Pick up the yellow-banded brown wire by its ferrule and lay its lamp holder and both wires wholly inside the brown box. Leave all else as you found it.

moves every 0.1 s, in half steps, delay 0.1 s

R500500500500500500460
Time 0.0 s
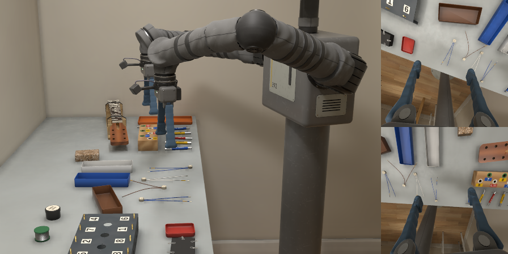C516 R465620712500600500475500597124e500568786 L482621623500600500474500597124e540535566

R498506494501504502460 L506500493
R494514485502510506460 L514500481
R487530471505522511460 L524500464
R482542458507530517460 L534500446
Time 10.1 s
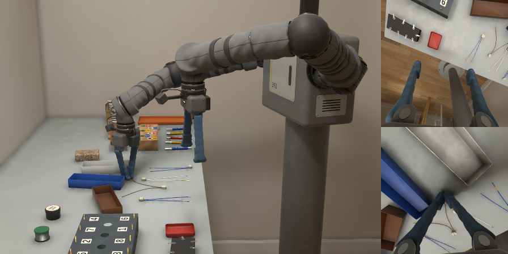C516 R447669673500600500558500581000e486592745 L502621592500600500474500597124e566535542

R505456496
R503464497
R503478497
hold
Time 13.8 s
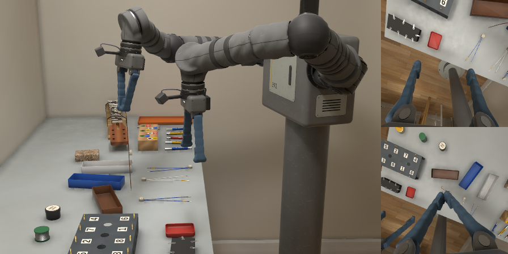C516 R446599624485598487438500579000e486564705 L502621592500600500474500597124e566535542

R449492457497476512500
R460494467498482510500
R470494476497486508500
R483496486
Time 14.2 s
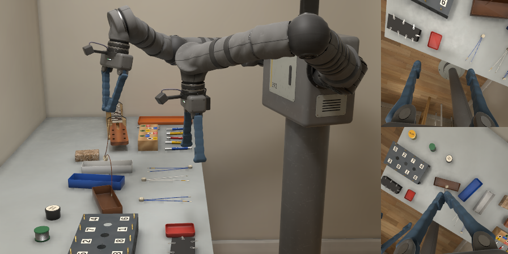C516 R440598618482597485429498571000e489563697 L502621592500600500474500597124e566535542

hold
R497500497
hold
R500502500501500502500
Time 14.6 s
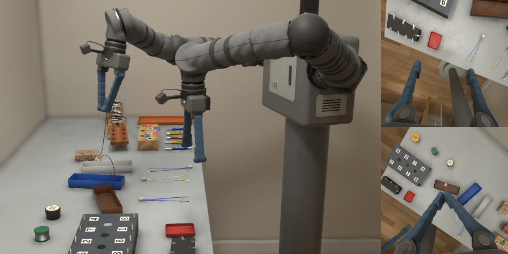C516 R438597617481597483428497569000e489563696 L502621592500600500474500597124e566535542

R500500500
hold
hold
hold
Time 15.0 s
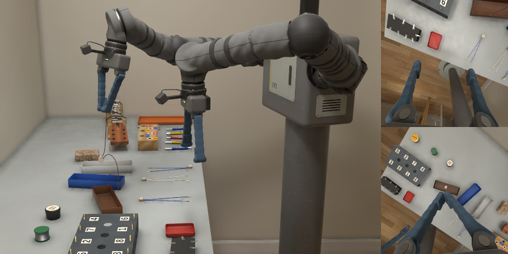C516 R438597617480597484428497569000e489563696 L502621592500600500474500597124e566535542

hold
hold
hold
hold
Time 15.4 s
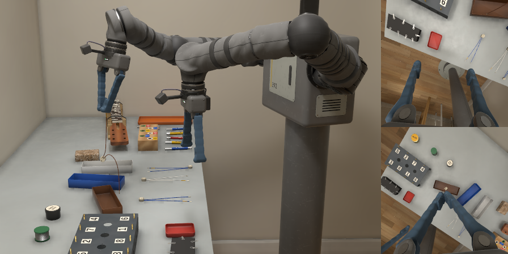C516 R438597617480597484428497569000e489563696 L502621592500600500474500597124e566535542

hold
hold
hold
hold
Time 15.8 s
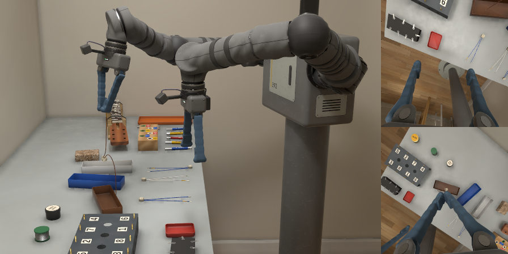C516 R438597617480597484428497569000e489563696 L502621592500600500474500597124e566535542

hold
hold
hold
hold
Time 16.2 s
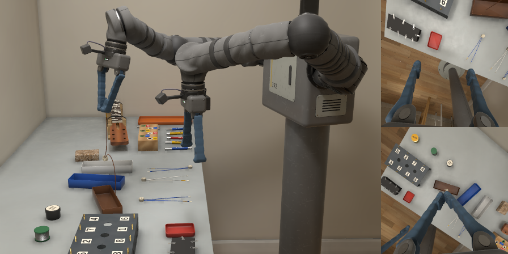C516 R438597617480597484428497569000e489563696 L502621592500600500474500597124e566535542

hold
hold
hold
hold
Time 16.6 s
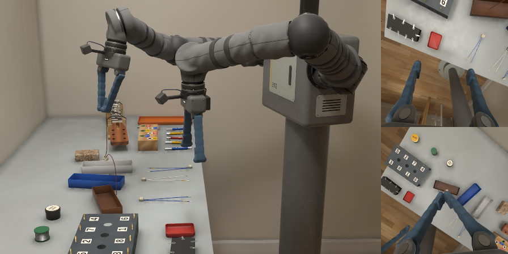C516 R438597617480597484428497569000e489563696 L502621592500600500474500597124e566535542

R497500499
R496500495
R492500492
R491500489
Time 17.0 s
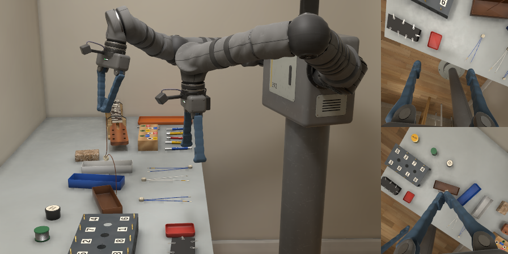C516 R438597617480597484428497569000e490563695 L502621592500600500474500597124e566535542

R488500488
R487500486
R487500486
R487500486
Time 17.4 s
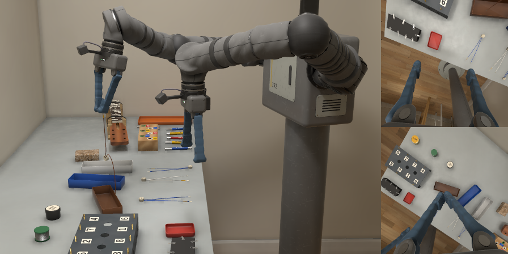C516 R435597614480597484428497569000e492561691 L502621592500600500474500597124e566535542

R488500488
R492500491
R493506494
R497512497
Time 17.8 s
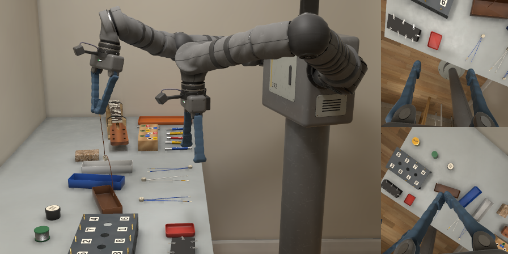C516 R434597613480597484428497569000e494560688 L502621592500600500474500597124e566535542

R499526498
R500536500
R501548502
R499558503
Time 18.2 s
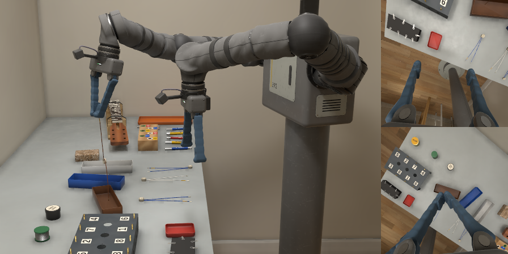C516 R434602612480597484428497569000e493563689 L502621592500600500474500597124e566535542

R498564512
R498568525
R495570544
R492570558500500500500
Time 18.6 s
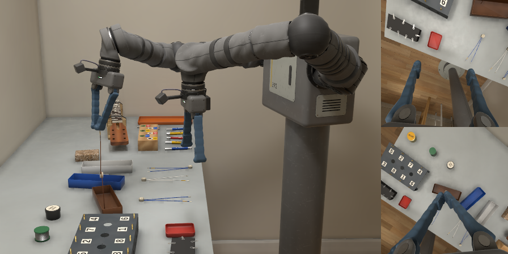C516 R433614616480597484428496569000e490572695 L502621592500600500474500597124e566535542

R493568566
R493564570503500501500
R493556570
R492548569503500501500
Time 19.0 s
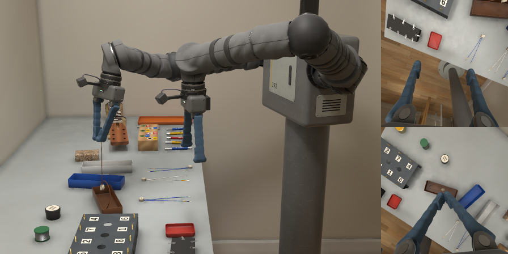C516 R432624626479596484428496569000e486582708 L502621592500600500474500597124e566535542

R494536557
R496528545502500499500
R498524527502500499500
R500520511
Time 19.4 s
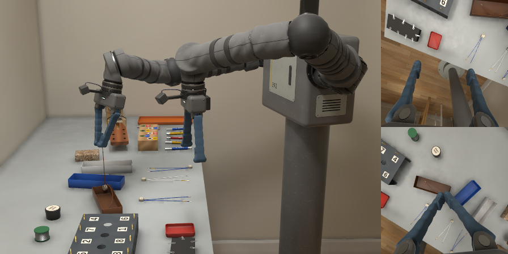C516 R431630635478597485428495569000e485586716 L502621592500600500474500597124e566535542

R504518489502492499500
R509516470504484500500
R517522447508472499500
R523530431510462498500
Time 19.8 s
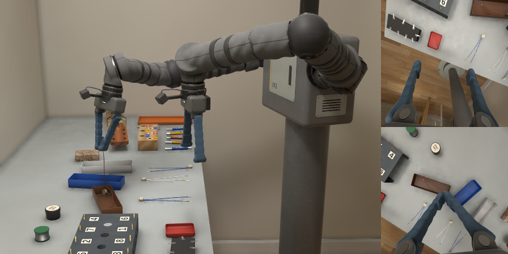C516 R432634632480597486423493563000e486587712 L502621592500600500474500597124e566535542

R527538421510456498500
R527542416511454500500
R526548419509454501500
R525556422509454501500
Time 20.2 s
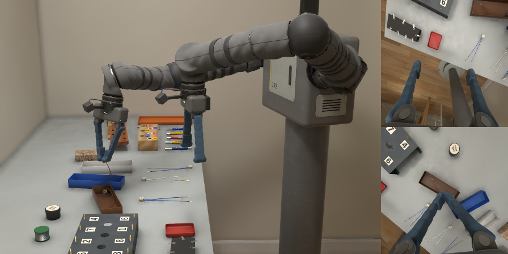C516 R436640620484598487410491543000e491587697 L502621592500600500474500597124e566535542

R524566429508454503500
R522572434505456507500
R517578443502458510500
R513580453498462512500
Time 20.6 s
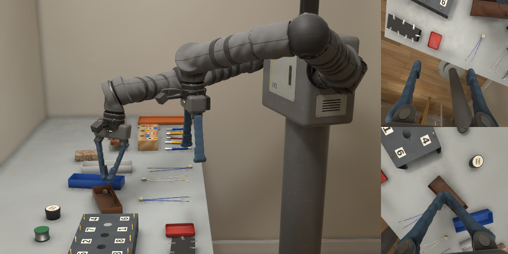C516 R440651608487598488402489517000e498588683 L502621592500600500474500597124e566535542

R505576472498468512500
R500568489498478510500
R497554503498488505500
R496538511499494503500
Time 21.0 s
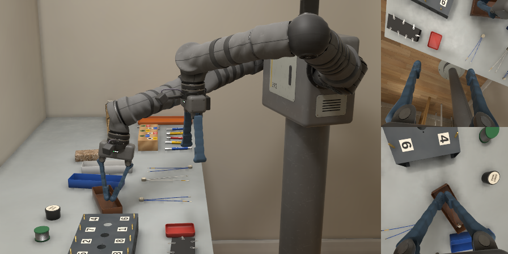C516 R442664604484597485401483499000e501594681 L502621592500600500474500597124e566535542

R497520508500498500500
hold
hold
hold
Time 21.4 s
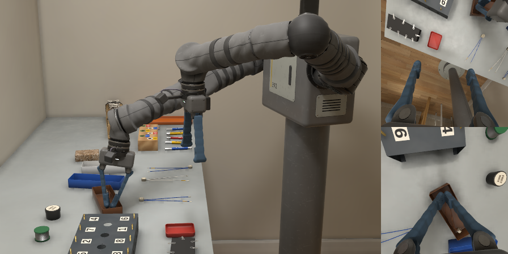C516 R441667605484597484401483498000e501595682 L502621592500600500474500597124e566535542

R500500500500500500512
hold
hold
hold
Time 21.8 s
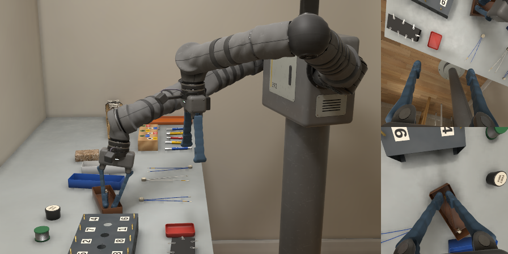C516 R441667605484597484401483498012e501595681 L502621592500600500474500597124e566535542

R500498500
R501488502
R501474502500500500540
R501452506500500500540
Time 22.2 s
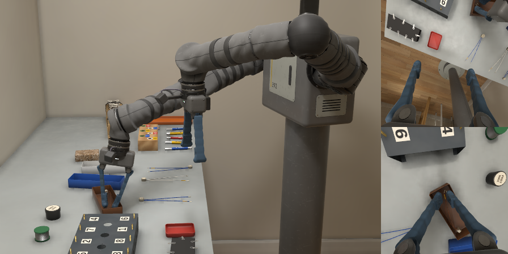C516 R441665605484597484401483498024e501595683 L502621592500600500474500597124e566535542

R501432508500500500540
R500414515500500500540
R496400521500500500540e468464538
R492390527500500500540
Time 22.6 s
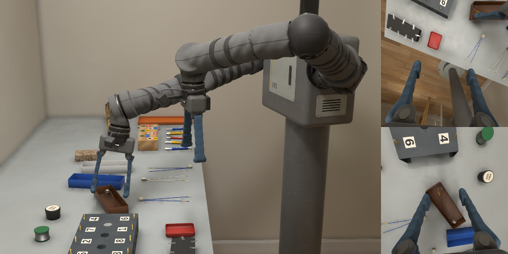C516 R441652607483597484402483498103e496592688 L502621592500600500474500597124e566535542

R490388533502500499521
R491400530
R492420523501500497500
R496454515
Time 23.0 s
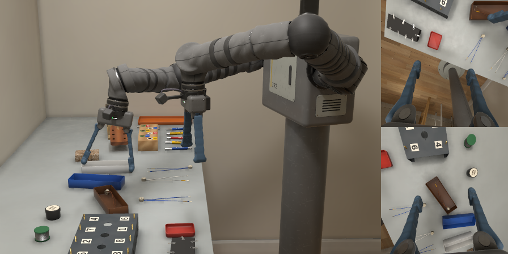C516 R440635612483597484402483498124e492585694 L502621592500600500474500597124e566535542

hold
R499494503
R500498500
hold
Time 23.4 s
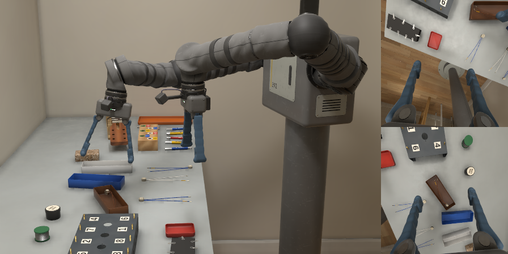C516 R439632613484597484401483498124e491583694 L502621592500600500474500597124e566535542

hold
hold
hold
hold
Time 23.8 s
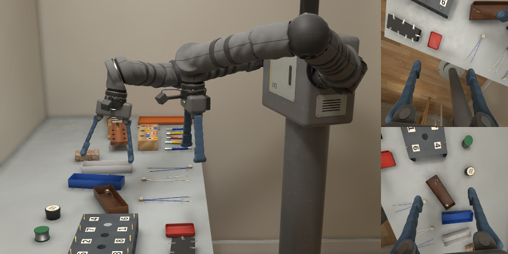C516 R439632613484597485401483498124e491583694 L502621592500600500474500597124e566535542

hold
hold
hold
hold
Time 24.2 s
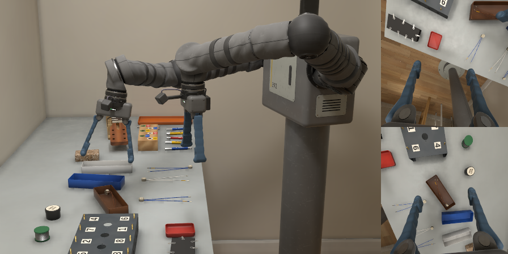C516 R439632613484597485401483498124e491583694 L502621592500600500474500597124e566535542

done
